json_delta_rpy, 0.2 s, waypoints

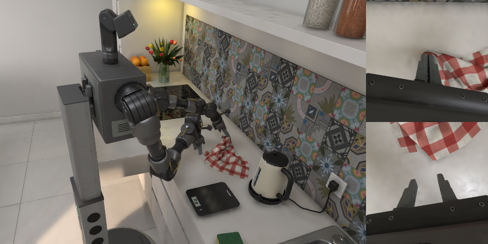R 488 -54 434, 24 -1 -97, -3 -100 0, 42. L 757 26 423, 53 -25 -81, -43 -90 0, 2. Base. Camera -237 -1069 1323, 45 74 -50, 87 -49 6

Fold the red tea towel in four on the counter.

{"right": {"position": {"x": 8.0, "y": 9.5, "z": -0.2}, "rotation": {"roll": 0.7, "pitch": 0.0, "yaw": -7.0}}, "left": {"position": {"x": -0.6, "y": 1.2, "z": -0.5}, "rotation": {"roll": -0.4, "pitch": -0.3, "yaw": -2.5}, "grip": 0.00}}
